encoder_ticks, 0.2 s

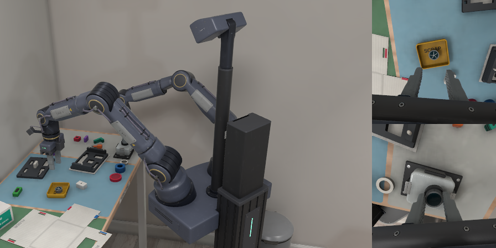R joints -24 67 5 56 -24 69 -23, 574 52 71, 0 0 -100, 87 -49 0, 29. L joints 24 26 -3 81 -18 64 15, 462 461 144, 0 0 -100, 58 -82 0, 40. Torso joints 489. Base. Camera -995 1023 1089, 67 -59 -45, -65 -76 3
1771,2808,2104,2686,1771,2828,1790,29,2323,2348,2009,2973,1843,2775,2216,40,489,0,0,2048

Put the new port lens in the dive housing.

1776,2823,2102,2688,1769,2812,1791,18,2323,2350,2010,2969,1843,2778,2216,40,489,0,0,2048
